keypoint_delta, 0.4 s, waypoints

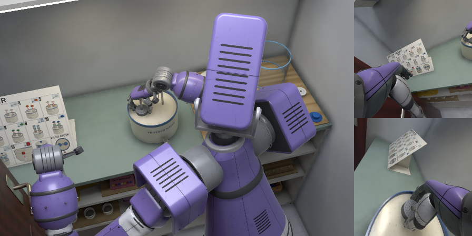R -181 1164 986, 1 100 0, -94 1 34, 53, tips 15 13 125, 24 81 126, 6 81 126, -10 42 57. L -409 995 605, 0 100 0, 61 0 -80, 96, tips 15 12 123, 21 -106 124, 4 -106 125, -13 -107 122. Base. Camera 1307, -2 78 63, 100 3 0

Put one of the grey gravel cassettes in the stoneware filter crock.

R501488501504499497495499500t500498500i500501500m500502500r500499508 L500500500 B500500500
